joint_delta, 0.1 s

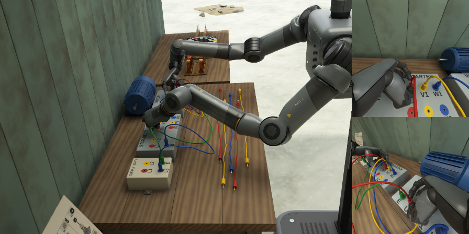R joints 47 31 -9 53 77 -87 -5, 658 -224 76, -45 52 -73, 86 46 -21, 0, tips 14 35 107, 25 56 110, 6 45 63, -14 43 56. L joints 38 14 -25 79 29 -60 61, 712 27 83, 3 -64 -77, -97 -21 13, 5, tips 17 -31 108, 25 -62 109, 6 -44 75, -13 -40 66. Torso joints 649. Base. Camera 405 1353 814, 15 -87 -47, -99 -12 -10

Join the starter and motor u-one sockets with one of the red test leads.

R516491494446500510469501t507523486i498477481m500501499r500500500 L507497499487502503498501t500500500i500500500m500500500r500500500 B500500500
